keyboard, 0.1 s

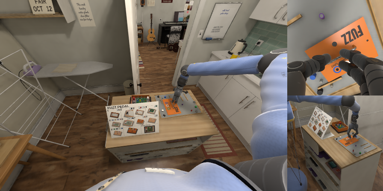R 326 776 662, -4 100 -2, -40 -3 -91, 17, tips 0 -20 176, 15 19 178, -15 19 178. Base. Camera 864, 0 73 68, 100 0 0

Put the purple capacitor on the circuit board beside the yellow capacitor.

> d23 f2 s1 e1
